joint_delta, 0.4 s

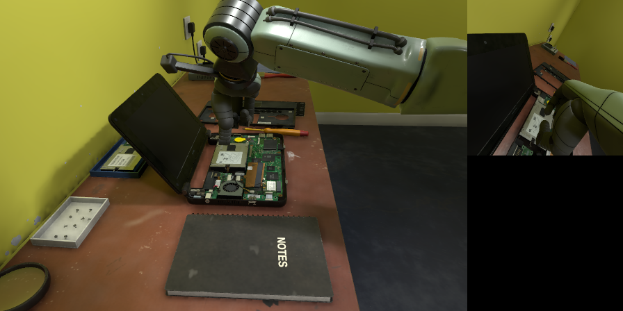R joints -77 10 92 -34 -89 74, 301 480 63, -1 8 -100, 100 2 -1, 5, tips 22 39 128, 24 73 131, 8 52 89, -13 48 79. Torso joints 682. Camera -289 379 359, 86 13 -49, 13 -99 -4

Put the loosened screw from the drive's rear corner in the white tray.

R557573369497547471501t500500500i500500500m500500500r500500500
